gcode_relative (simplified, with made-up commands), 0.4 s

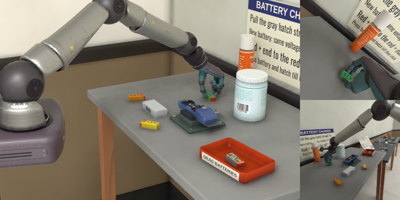R 678 410 989, 0 0 -100, 96 27 0, 20, tips 15 28 125, 23 64 125, 7 63 126, -10 40 66, -21 39 60. Base. Camera 191 -1206 1633, 15 92 -37, 99 -17 -1

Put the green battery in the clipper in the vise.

G91 G1 X0.7 Y0.0 Z15.2 A0.0 B0.0 C0.0 S3.0
M100 (thumb) 1.9 17.0 -6.6
M100 (index) -0.8 -6.3 -2.7
M100 (middle) -0.9 -6.9 -4.6
M100 (ring) 0.1 0.1 -2.2
M100 (little) -0.2 0.0 -3.1
